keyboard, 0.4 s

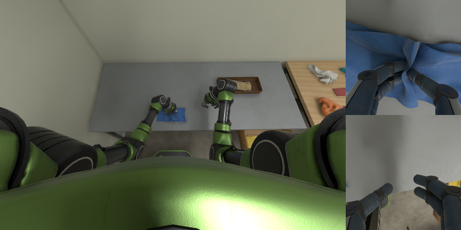R 263 787 369, 25 97 1, 97 -25 5, 34, tips 0 -26 146, 12 25 147, -12 25 147. L -18 942 376, 0 100 1, 100 0 5, 0, tips 0 13 145, 12 -5 146, -12 -4 146. Base. Head 0 69. Camera 1759, 0 93 36, 100 0 0

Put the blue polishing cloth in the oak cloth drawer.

R> a5 f4 w3 e4 L> r12 x1
